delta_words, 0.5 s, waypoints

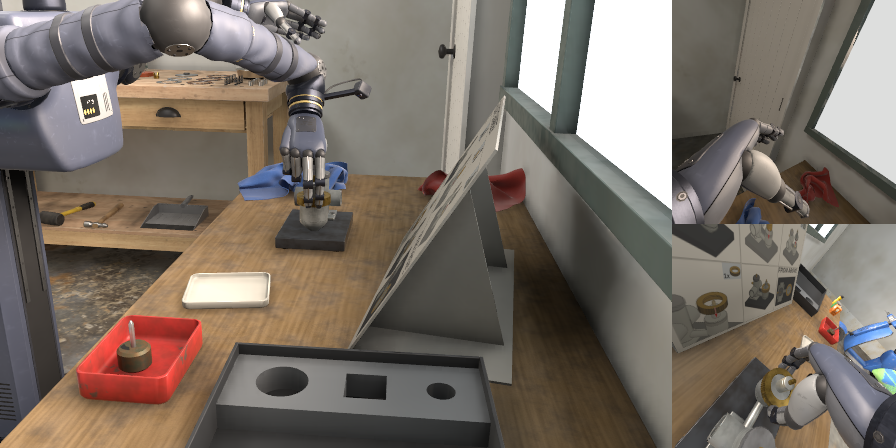R -35 307 1030, 0 100 0, 3 0 -100, 53, tips 14 12 124, 24 80 126, 6 80 125, -10 43 56, -22 41 51. L -57 50 1360, 83 50 -26, -41 23 -88, 96, tips 15 12 123, 21 -106 124, 4 -106 125, -13 -107 122, -28 -104 102. Base. Camera 396, 0 33 94, 100 -1 0

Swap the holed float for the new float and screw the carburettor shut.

R right 0 tipaway 0 open 6t500496500i500504500m500504500r500500500l501499501 L near 1 B500500500
